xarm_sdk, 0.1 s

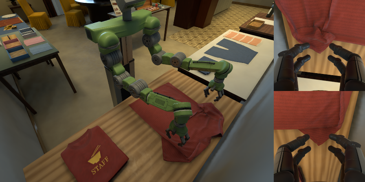R 672 -210 949, 10 0 -99, 99 0 10, 48, tips 19 -32 147, 18 32 147, -18 32 147, -18 -32 147. L 668 254 949, 10 0 -100, -100 -1 -10, 48, tips 18 32 146, 18 -32 147, -18 -32 146, -18 32 146. Base. Camera 771 -603 1694, -52 47 -71, 69 73 -2
right.set_servo_cartesian([671.6, -210.2, 948.8, 174.3, 0.0, 90.1])
right.set_gripper_position(323)
right.move_thumb(18.5, -31.8, 146.8)
right.move_index(18.4, 32.1, 146.5)
right.move_middle(-18.4, 31.8, 146.8)
right.move_ring(-18.4, -31.8, 146.7)
left.set_servo_cartesian([667.6, 253.7, 948.5, -174.4, -0.2, -89.4])
left.set_gripper_position(323)
left.move_thumb(18.3, 31.9, 146.5)
left.move_index(18.4, -32.0, 146.6)
left.move_middle(-18.4, -32.1, 146.4)
left.move_ring(-18.4, 31.7, 146.1)
base.move(0.0, 0.0, 0.0)

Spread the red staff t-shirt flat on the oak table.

right.set_servo_cartesian([674.4, -239.8, 917.7, 176.4, 0.1, 90.0])
right.set_gripper_position(316)
right.move_thumb(18.5, -32.2, 146.7)
right.move_index(18.4, 31.8, 146.5)
left.set_servo_cartesian([670.7, 276.6, 917.8, -176.6, -0.3, -89.7])
left.set_gripper_position(318)
left.move_thumb(18.3, 31.8, 146.5)
left.move_index(18.4, -31.0, 146.6)
left.move_middle(-18.4, -31.8, 146.4)
left.move_ring(-18.4, 31.1, 146.7)
base.move(-0.2, -0.1, 0.0)
